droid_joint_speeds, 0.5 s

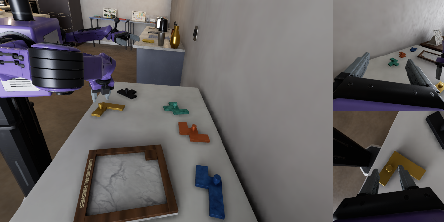R joints 107 53 65 138 -59 -60 158, 294 -56 80, -18 43 -89, 92 38 0, 50. L joints 138 111 48 128 -28 -39 122, 474 268 288, 63 -78 -7, -78 -61 -15, 94. Torso joints 746. Base. Camera 373 -857 482, 27 82 -51, 96 -26 9

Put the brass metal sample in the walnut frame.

[-0.16, -0.16, -0.12, -0.07, -0.31, 0.18, 0.04, 0.47, 0.00, 0.00, 0.00, 0.00, 0.00, 0.00, 0.00, 0.00, 0.000, 0.000, 0.000, 0.000]
